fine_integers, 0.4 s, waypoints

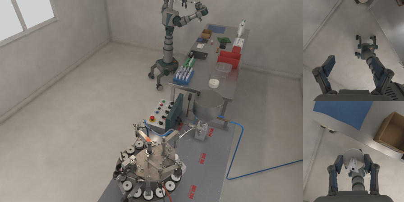R 446 -115 147, 25 -8 -96, -32 -95 0, 59. L 393 292 209, 0 0 -100, 0 -100 0, 96. Base. Camera -1382 -2765 1297, 28 70 -66, 93 -37 -1
44554,-11535,14731,30318,-5023,4065,5887,39257,29228,20874,31403,37,-28,9600,0,0,0

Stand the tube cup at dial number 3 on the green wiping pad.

49325,-24897,14109,30023,-6320,3992,4917,39252,29128,20903,31414,36,-28,9600,0,5,0
